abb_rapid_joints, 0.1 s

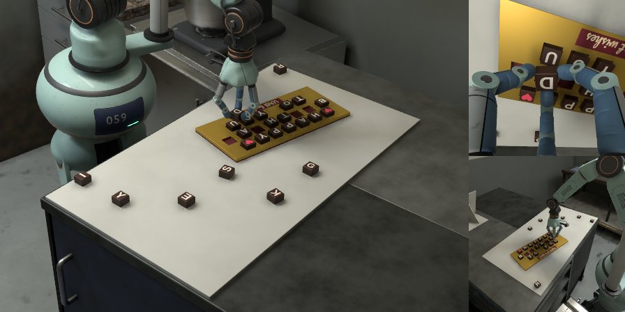R joints -24 23 113 -3 42 -55, 406 178 998, -2 -1 -100, 17 99 -1, 29, tips 0 -24 147, 19 12 146, -19 11 146. Torso joints 322. Base. Camera 1744 -713 1962, -69 46 -56, 54 84 3
MoveAbsJ [-23.8,23.0,113.0,-2.6,41.7,-54.7], vmax, fine, tool0;
g_MoveTo 29.4;
Set_thumb [0.0,-24.1,146.5];
Set_index [19.2,11.5,146.1];
Set_middle [-18.7,10.8,145.6];
Set_torso [321.9];
Set_base [0.0,0.0,0.0];

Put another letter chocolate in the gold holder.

MoveAbsJ [-26.9,28.2,106.8,-2.3,42.9,-39.3], vmax, fine, tool0;
g_MoveTo 14.9;
Set_thumb [0.0,-20.6,145.4];
Set_index [14.6,8.1,144.3];
Set_middle [-14.8,9.0,144.2];
Set_base [0.0,-0.1,0.0];
